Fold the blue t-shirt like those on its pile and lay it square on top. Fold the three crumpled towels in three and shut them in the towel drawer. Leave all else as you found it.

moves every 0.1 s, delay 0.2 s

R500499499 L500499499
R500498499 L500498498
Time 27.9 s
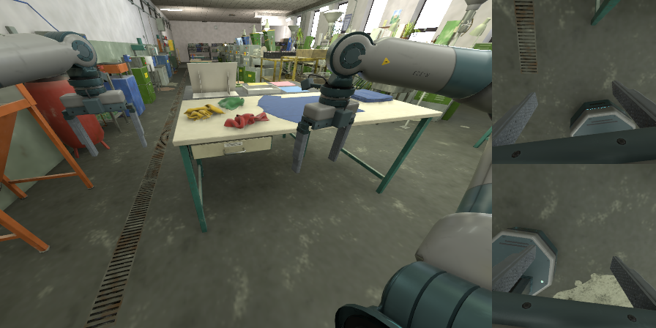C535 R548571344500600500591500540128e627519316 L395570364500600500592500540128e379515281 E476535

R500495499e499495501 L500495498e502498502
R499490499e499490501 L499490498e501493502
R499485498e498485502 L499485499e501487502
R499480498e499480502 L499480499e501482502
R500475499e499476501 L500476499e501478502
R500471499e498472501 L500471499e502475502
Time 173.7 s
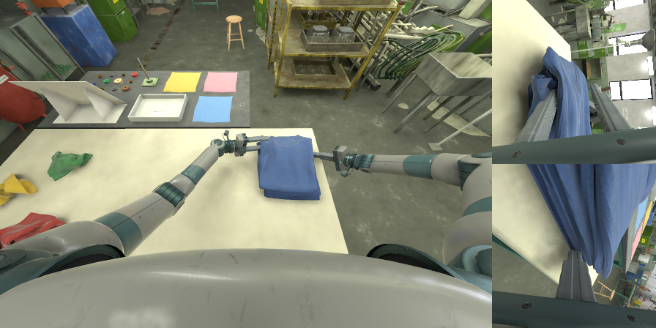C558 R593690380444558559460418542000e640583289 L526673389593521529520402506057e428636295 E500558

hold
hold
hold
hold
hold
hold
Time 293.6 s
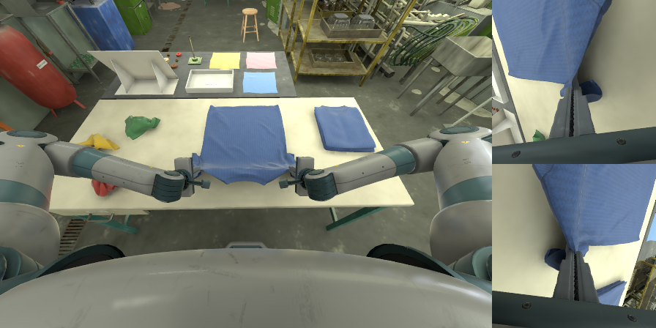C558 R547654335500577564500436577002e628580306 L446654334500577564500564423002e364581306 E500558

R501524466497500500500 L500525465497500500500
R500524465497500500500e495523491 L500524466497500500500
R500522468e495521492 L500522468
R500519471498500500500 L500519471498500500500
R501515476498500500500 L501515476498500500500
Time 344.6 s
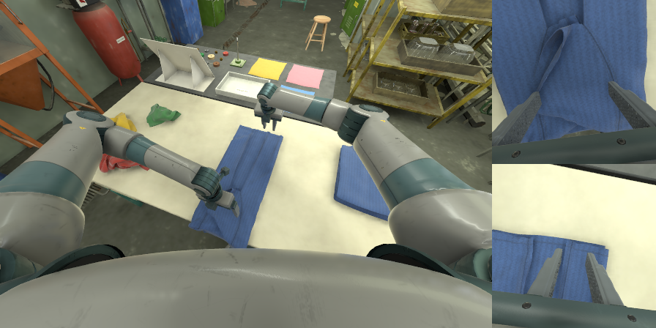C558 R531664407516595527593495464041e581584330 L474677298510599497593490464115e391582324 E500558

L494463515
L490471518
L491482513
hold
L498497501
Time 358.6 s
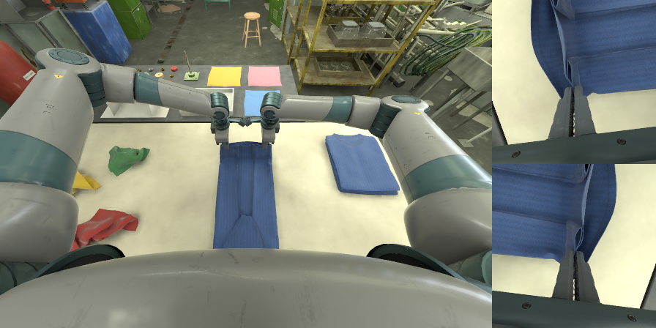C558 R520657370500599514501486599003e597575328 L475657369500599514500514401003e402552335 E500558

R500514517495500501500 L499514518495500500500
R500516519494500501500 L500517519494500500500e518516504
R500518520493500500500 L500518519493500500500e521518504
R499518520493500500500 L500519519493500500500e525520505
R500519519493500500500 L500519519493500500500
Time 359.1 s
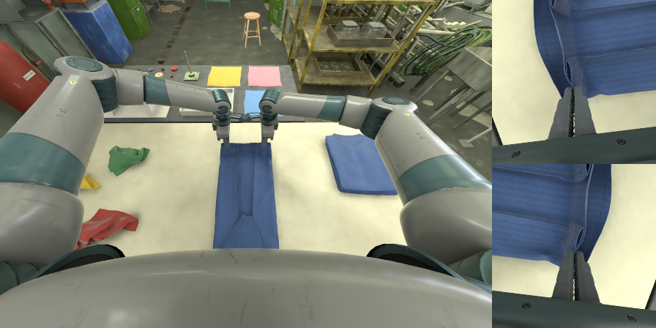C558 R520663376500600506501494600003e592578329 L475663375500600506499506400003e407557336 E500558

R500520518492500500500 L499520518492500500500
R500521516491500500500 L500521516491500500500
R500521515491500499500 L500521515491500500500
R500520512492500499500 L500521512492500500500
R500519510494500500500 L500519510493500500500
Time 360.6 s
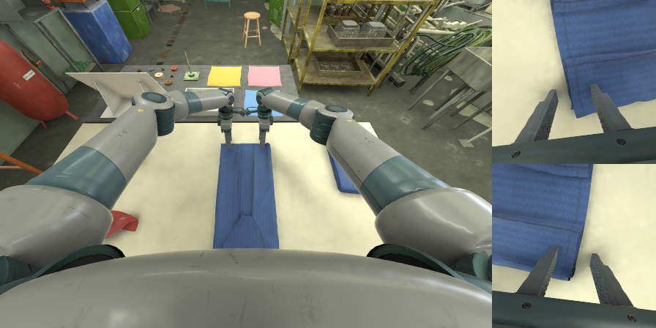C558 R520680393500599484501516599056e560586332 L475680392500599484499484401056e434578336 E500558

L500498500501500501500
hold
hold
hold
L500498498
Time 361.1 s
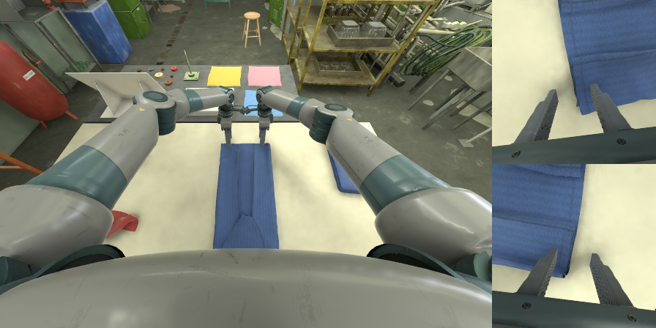C558 R520679395500599486501514599056e559585332 L475679394500599486499486401056e435577336 E500558

hold
R500498497
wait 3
R503503494500500500496 L498503495501500500495
R504507490501500500494 L496508492501500500494
R504511490 L496511491
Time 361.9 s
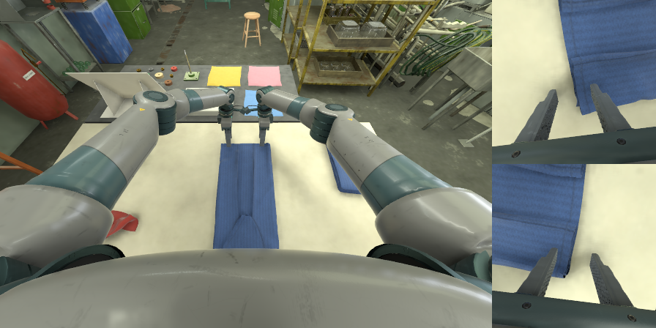C558 R520679395500599486501514599056e560585332 L475679394500599486499486401056e435577336 E500558

R503511493 L497511494
R501508496 L499507496
hold
hold
hold
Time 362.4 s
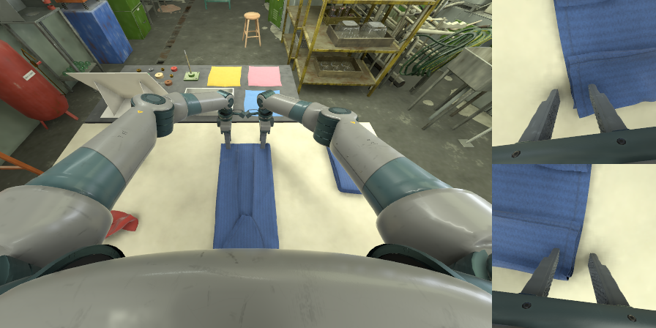C558 R521682393500599488501512599050e563588332 L474683393500599487500487401050e433579336 E500558

R500503495498500500500 L500503496498500500500
R500503494496500500495 L500503494497500500495
R500503492495500500500 L500503492496500500500
R500503490494500500489 L500503491495500500493
R500503490494500500500 L500503490494500500500
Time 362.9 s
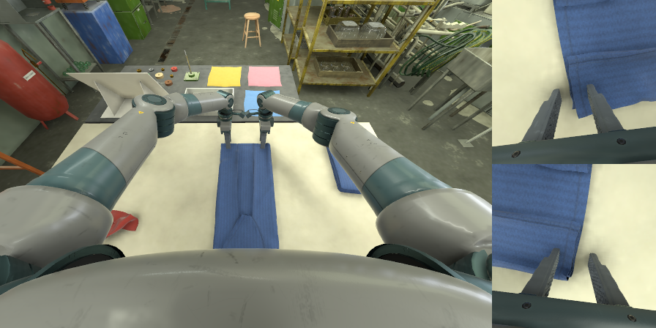C558 R521682393500599487501513599045e562588332 L474683393500599486499486401045e433580336 E500558

R500503490494500500492 L500503490494500500493
R500504488493500500500 L500504488493500500500
R500504488494500500492 L500504489494500500492
R500504487494500500500 L500504487494500500500
R500504488496500500492 L500504488496500500492
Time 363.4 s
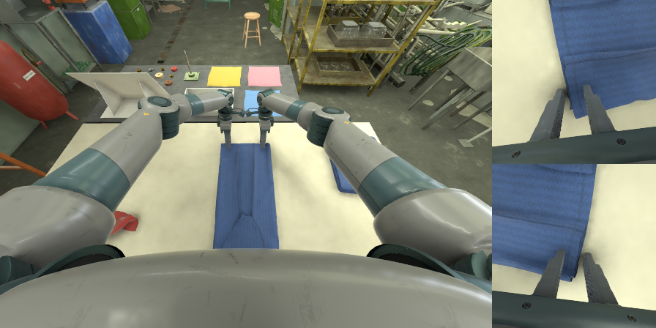C558 R521682391500598480501520598023e558588332 L474683391500598480500480402024e436581335 E500558

R500504487 L500503486
R500503488498500500491 L500503488498500500491
R500503488497500500491 L500502489498500500491
R501502492498500500495 L500502493499500500495
hold
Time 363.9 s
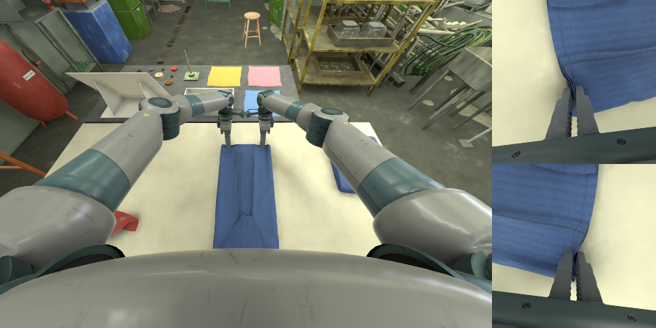C558 R521683389500597477501523597008e557588332 L474683388500597477500477403008e437581335 E500558

hold
L499501497499500500500
hold
hold
hold
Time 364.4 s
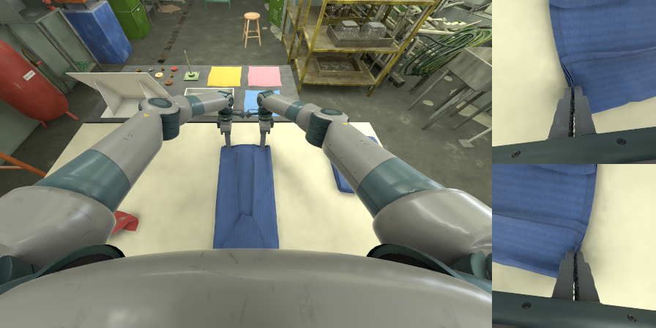C558 R521683388500597476501524597003e557589332 L474683388500597476500476403003e437582335 E500558

hold
R501497497503500500500e509496502 L499496497503500500500e494493503
R501491495505500500500e525493502 L499490495505500500500
R501483492508500500500 L499483493509500500500
R500477488511500500500 L500477488511500500500
R500473483513500501500 L500473483513500500500
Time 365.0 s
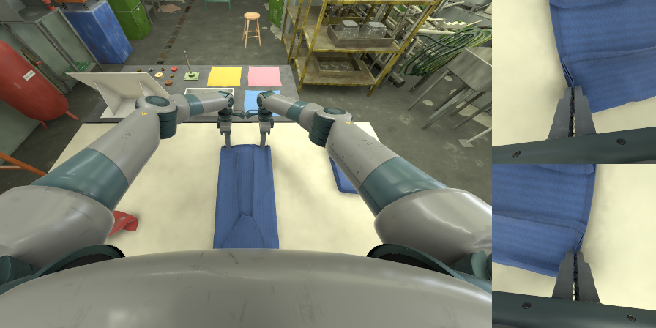C558 R521682387500598478501522598003e561588332 L474682387500598478500478402003e433579335 E500558

R500473477515500501500 L500472478515500500500
R500474473515500501500 L500474474515500499500
R500476471515500501500 L500476471515500499500
R500477470514500501500 L501478469514500499500e474472497
R500479470513500500500 L501480468513500500500
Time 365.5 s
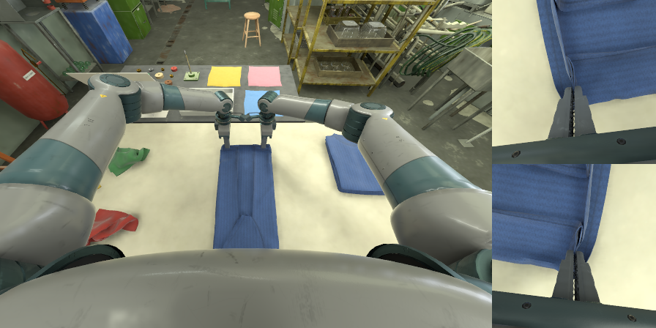C558 R521672380500600498501502600003e585582330 L474672381499600498500498400003e413565336 E500558

R500481468513500500500 L501481468513500500500
R500482468513500500500 L500482468512500500500
R500484467512500500500e517496493 L500483467512500500500
R500485466511500500500 L500484466511500500500
R500486466510500500500 L500485466510500500500
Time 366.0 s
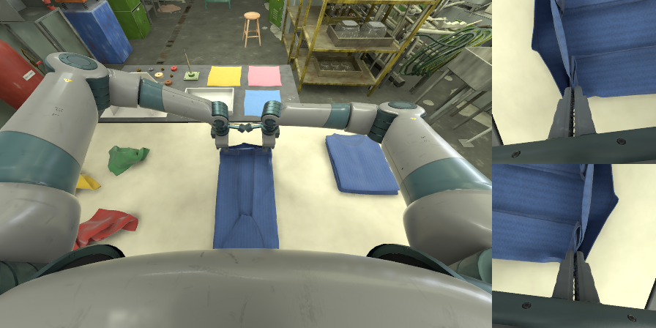C558 R521663368500598519501481598003e599579326 L474663368500598519500519402003e403554335 E500558

R500486465509500500500 L500487466510500500500
R500487465509500500500 L500488466510500500500
R500488465509500500500 L500488465509500500500
R500489464509500500500 L500489464509500500500
R500490464508500500500 L500490464508500500500
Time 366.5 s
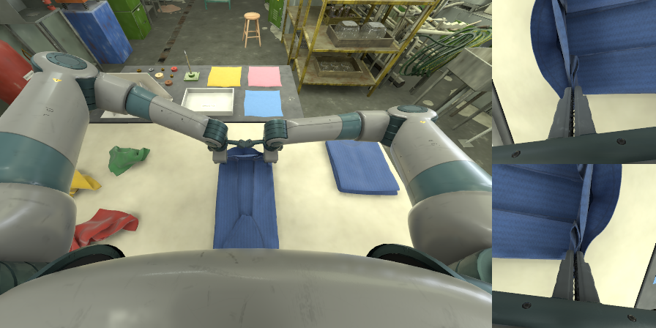C558 R521658354500594533501467594003e604580323 L474658354500594534500534406003e399554333 E500558

R500492466507500500500 L500492466507500500500
R499493470506500500500 L500492470506500501500
R499494476505500500500 L500494475505500501500e510508503
R500496481 L500496481e509504503
R500497488 L500498488502500500500
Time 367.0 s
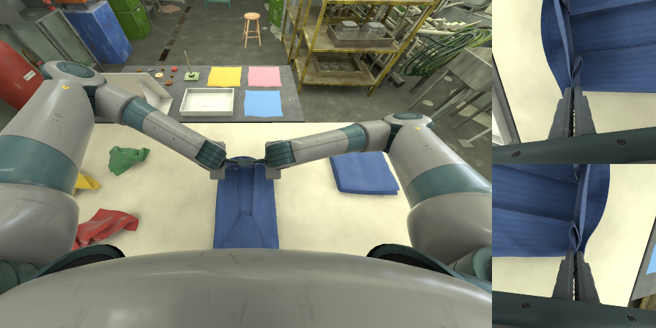C558 R521654340500590544501456590003e604584322 L473654340501590544500544410003e400558334 E500558

R500498494501501499500
L500499498
hold
hold
hold
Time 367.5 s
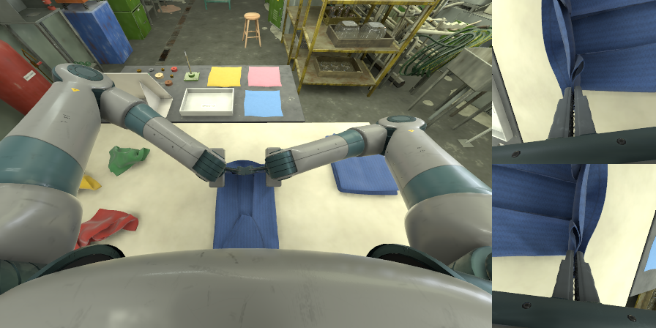C558 R521653335500588547501453588003e602586322 L473653335501588547500547412003e402560334 E500558

hold
R500500499
hold
hold
hold
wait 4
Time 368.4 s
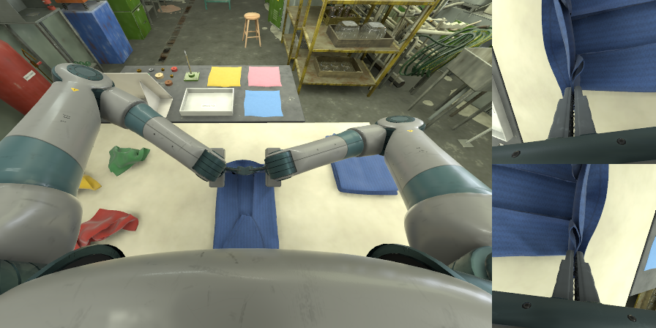C558 R521653335501588547501453588003e602586322 L474653335501588547500547412003e402560334 E500558

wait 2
B494500500
B483500500
B470500500
B459500500
B450499500
B443499500
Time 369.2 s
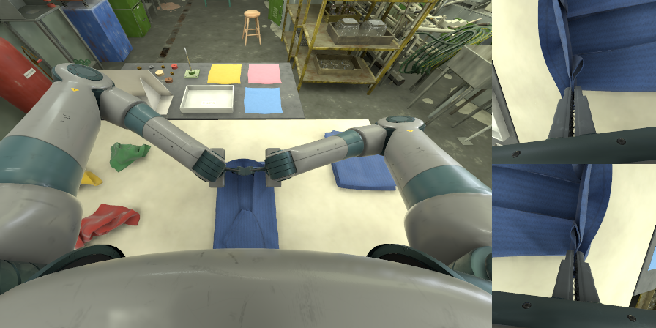C558 R521653334501589546501454589003e602586322 L473653334501589546500546411003e402559334 E500558

R500500500 B438499500
B435500500
B435500500
B437499500
B441499500
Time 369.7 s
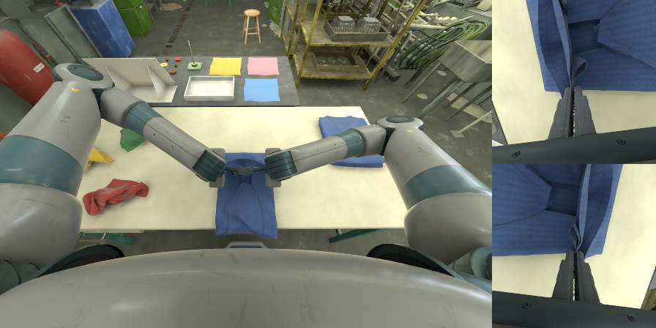C558 R520653335501588547501453588003e602587325 L473653335500588547500547412003e402560338 E500558

B448500500
B457500500
B467499500
B478499500
B490500500
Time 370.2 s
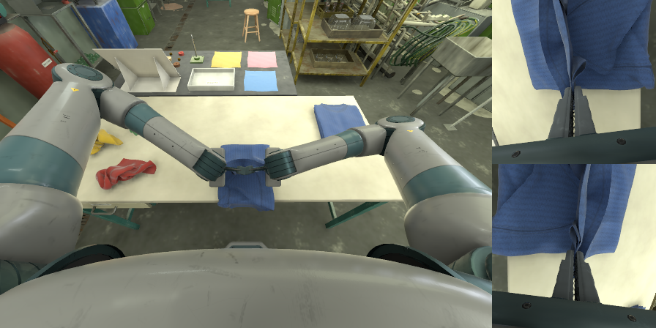C558 R521653337501588547501453588003e602587325 L474653336501588547500547412003e402560338 E500558

hold
hold
hold
hold
hold
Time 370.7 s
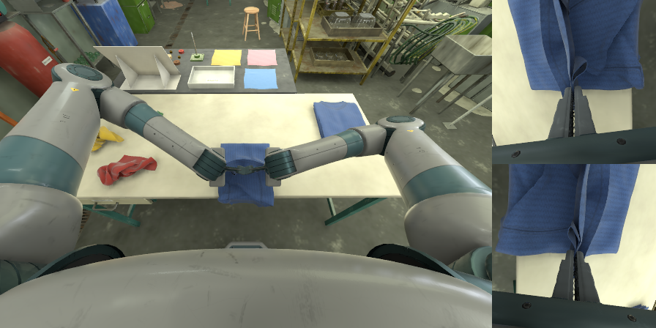C558 R521654336501589547501453589003e602586321 L473654335501589546500546411003e402559334 E500558

hold
hold
hold
hold
hold
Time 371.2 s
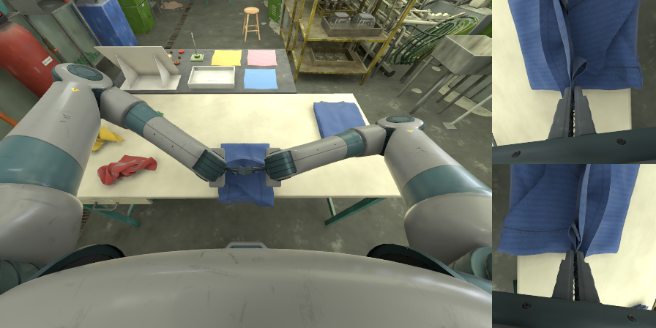C558 R521653336501588547501453588003e602586322 L474653335501588547500547412003e402560334 E500558

hold
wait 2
R500500499 L500500499
R500502496501500500500 L500502496501500500500
R499504493503500500500 L500504493503500500500
R499507489504500500500 L499507489504500500500
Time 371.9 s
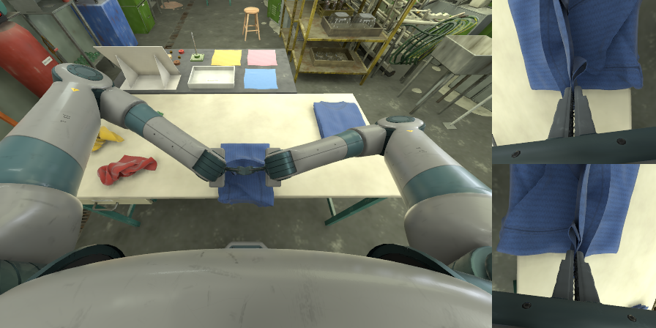C558 R521653336501588547501453588003e602586322 L474653335501588547500547412003e402560334 E500558

R499510486506500500500 L499510486506500500500
R499513483507500500500 L499514483507500500500
R499514482508500500500 L499515482508500500500
R499515482508499500500 L499516481508500501500
R499515481508499500500 L499516481509500501500
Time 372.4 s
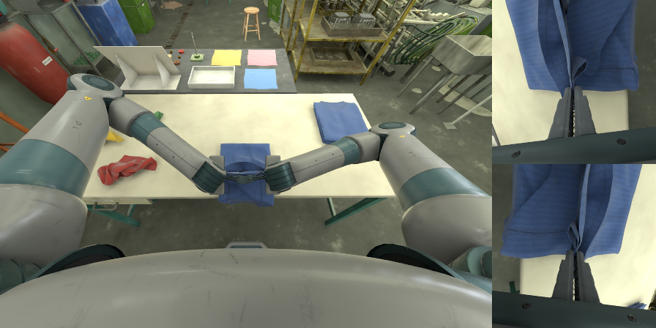C558 R520657332501585552501448585003e600592320 L473657331501586552500552414003e405567334 E500558

R499516481509500500500 L500516481509500500500
R499516481510500500500 L500516482510500500500e520536493
R500516482511500500500 L500516482511500500500e520537492
R500516482511500500500 L500516482511500500500e514543486
R500516482511500500500 L500516481511500500500e507548480
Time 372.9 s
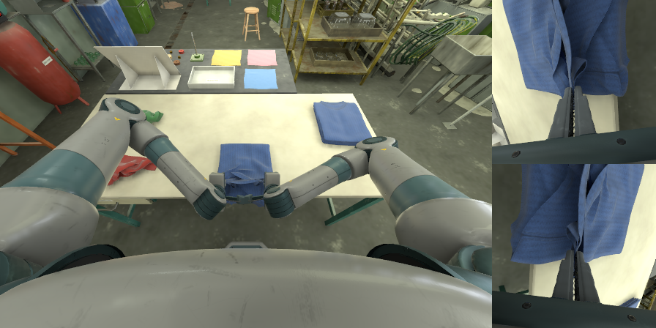C558 R520664324500578562501438578003e596603316 L473664324501578562500562422003e411582332 E500558

R500515483511500500500e491527483 L500515482511500500500e501549476
R499512486509500500500e496524482 L499512485509500500500e499540478
R500508489506500500500e500520483 L500508489507500500500e497529482
R500506492505500500500e502515485 L506507489504501498500e481536471
R501505494504500500500e503513486 L506507491503501498500e457552446
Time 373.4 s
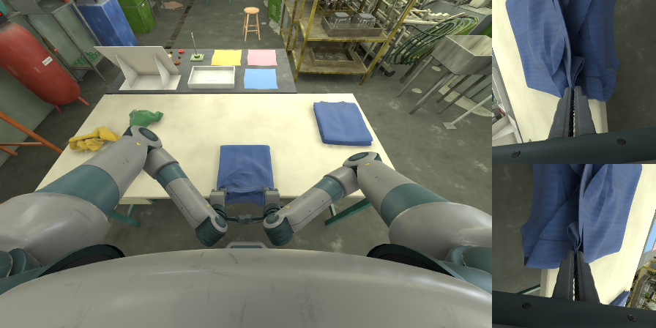C558 R520671318500568573500427568003e592614309 L473671317500568573500573432003e415601324 E500558

R500505494504500500500e503513486 L499506494504500500500e446556433
R499505493504500500500e503513485 L493504496506500501500e460541445
R499504493504500500500e502512486 L493503496506500501500
R500503495503500500500
L500501498502500500500
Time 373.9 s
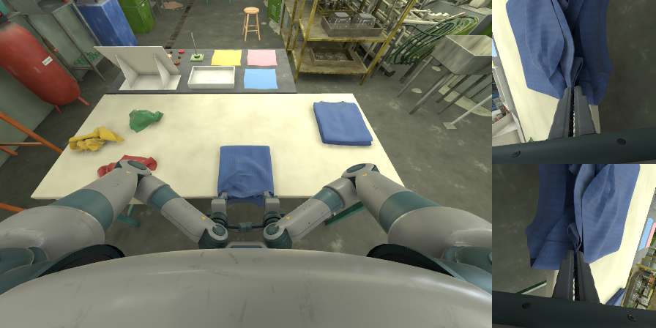C558 R520673315501564577500423564003e593621303 L474674314500565576500576435003e402620305 E500558

L501500499
hold
L500499499
hold
hold
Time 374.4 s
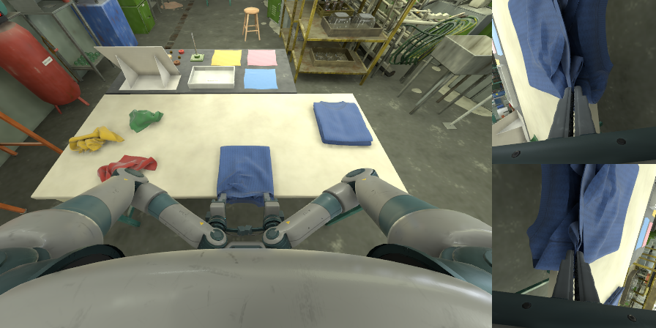C558 R520674314501562579500421562003e593623301 L473674314500562579500579438003e400622302 E500558

hold
L500499500
hold
L500499500
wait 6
R500503495502500500500e503508490 L500503495502500500500e497508490
R500506491504500500500e505515480 L500506491504500500500e496515480
R500508489505500500500e506518475 L500508488505500500500e495518476
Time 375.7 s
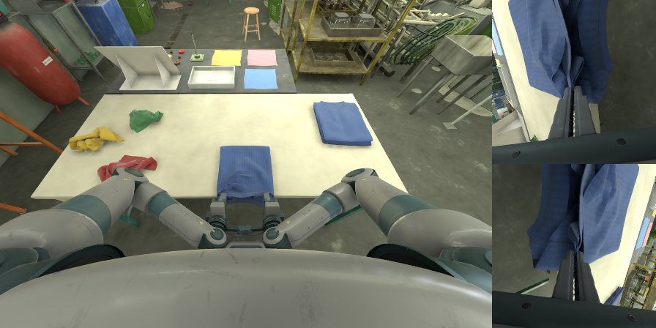C558 R520674314501562579500421562003e593623301 L473674314500562579500579438003e400622302 E500558

R500507489505500500500e505514479 L500507489e496515479
Re504508487 L500504493503501500500e497509487
hold
R501500499
hold
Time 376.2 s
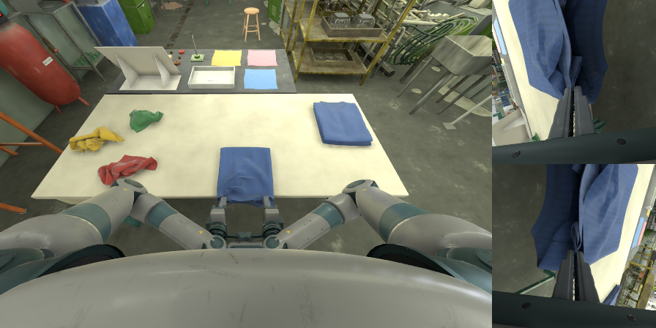C558 R520677311501558582500418558003e594629293 L473677311500558582500582442003e398628295 E500558

hold
hold
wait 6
R500499499500500500511 L500499499500500500510
Re503501497 Le499502496
R500498499500500500522e504503494 L500499499500499500516e497504493
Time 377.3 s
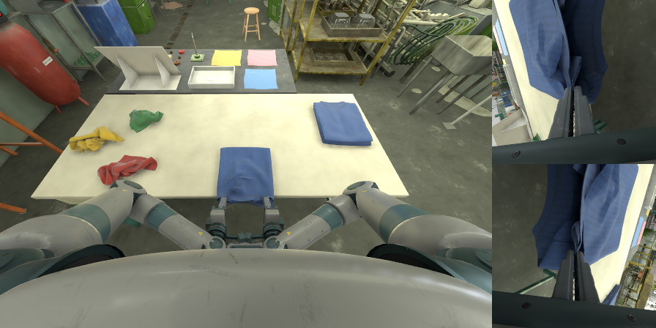C558 R520677311501557582500418557003e595629292 L473677311501557582500582443003e398628294 E500558

R500497498e506504490 L500498498e495506489
R500496495500500500506e506506488 L500496495500500500507e494507487
R500494491e507508483 L500494490e493508483
R500492486498500500500e507510479 L500492486498500500500e492510478
R500489483494500500500e509510477 L500489484494500500500e491510476
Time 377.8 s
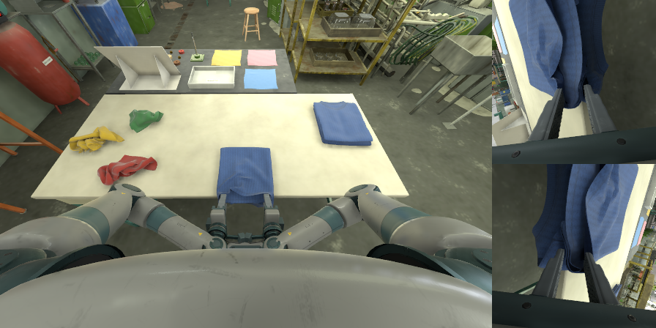C558 R520677310501558582500418558034e596630289 L473677310500558582500582442034e397630291 E500558

R500486485489500500496e509508479 L500486485489500500495e490508479
R500482491484500500500e509505485 L500482490484500500500e491504485
R500479498480500500492e506501493 L500479498480500500489e493501494
R500477510478500500500e503494508 L500477510478500500500e496493508
R500479521478500500492e502486522 L500479521477500500492e497485522
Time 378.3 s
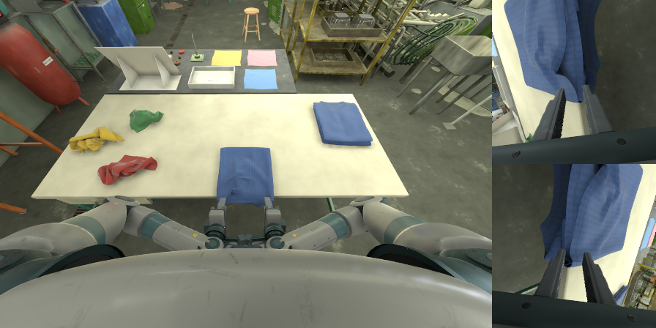C558 R520672305501567575500425567030e599634281 L473672305500567575500575433029e393633283 E500558

R500483534477500500500 L500483534477500500500e496477533
R499489541478500500500 L500488541478500500500
R500492532484500501500 L500492532484500499500
hold
R500497503
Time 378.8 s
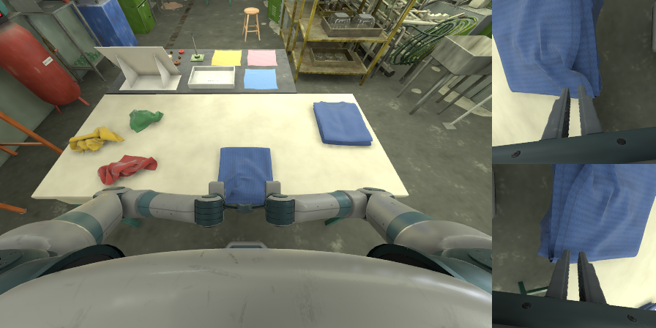C558 R520665315501587549500451587014e600628289 L473665315500587549499549413014e392627291 E500558

hold
hold
L500500500
hold
hold
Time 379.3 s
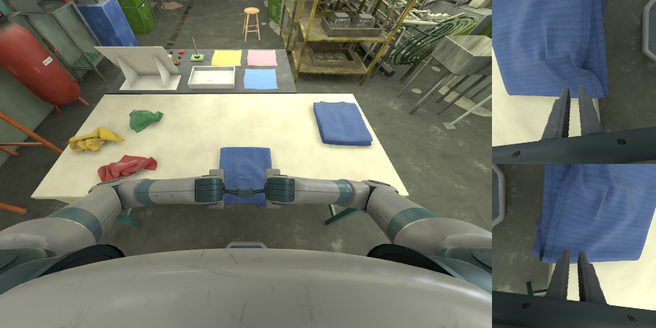C558 R520664319500591542501458591014e601626292 L473664319501591542500542409014e391624294 E500558

R500500500 L500500499
L500500499
hold
hold
R502499498500500500505 L504500506498500500500
R505500497501500500514 L507500513496500500500
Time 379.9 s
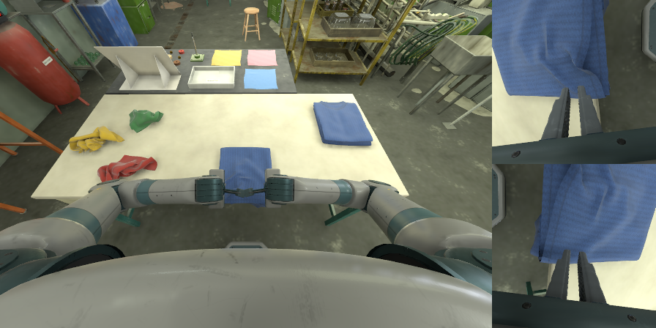C558 R520664319500591542501458591014e601626292 L473664319501591542500542409014e391624294 E500558

R510500496 L512500522492500500500
R513501496501500500509 L514501528490500500500
R515501495501500500500 L516501532489500500500
R515501495502500500509 L516502534488500500497
R515501494 L515502534488500500500
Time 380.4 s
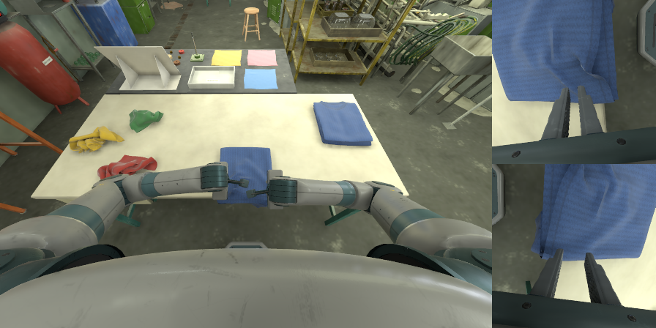C558 R523664319500590543501457590037e604625291 L476665325500594535500535406014e394622298 E500558

R515501495502500500504 L513503535487500499500
R512501496 L513504537487500499500
R509501497 L512507539485500499500
R505500498 L511509537485500499500
L509512532485500500500
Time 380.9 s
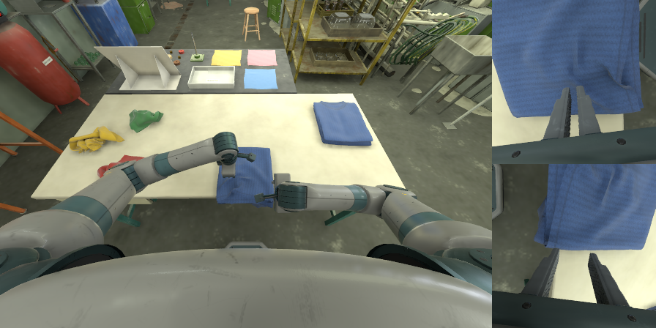C558 R529665317500589545501455589050e611624286 L482666341500599517500517401011e402618308 E500558

L505518520489500500500
L503524509493500500500
L500526502
R499499498 L500524498
L499515496500500499500
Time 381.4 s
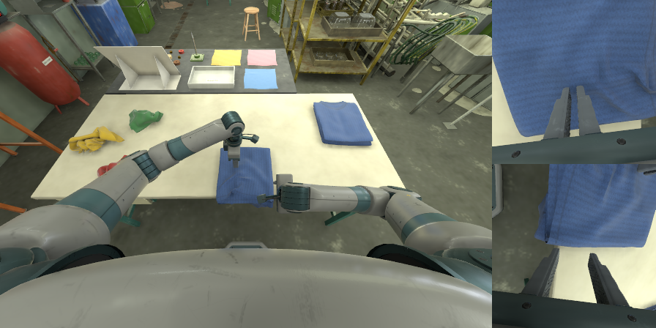C558 R530665316500589545501455589050e612623285 L486673352499600497500497400011e412614314 E500558

L499507493499500499509
L499501491
L499499488499500500524
L500499485500500500500
L500499482501500500522
